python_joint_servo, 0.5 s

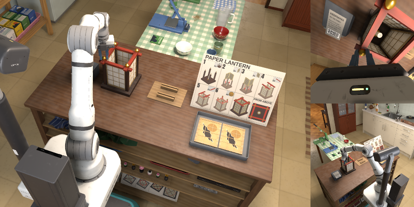R joints -16 27 92 0 60 167, 595 156 224, 0 0 -100, 49 -87 0, 21. Torso joints 490. Base. Camera -476 -407 1282, 63 16 -76, 31 -95 6
arm.servo_j([-0.284, 0.479, 1.610, -0.003, 1.055, 2.917])
arm.gripper.move(0.021)
torso.move(0.490)
base.move(0.000, 0.000, 0.000)

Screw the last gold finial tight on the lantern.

arm.servo_j([-0.284, 0.480, 1.612, -0.004, 1.052, 2.669])
arm.gripper.move(0.036)
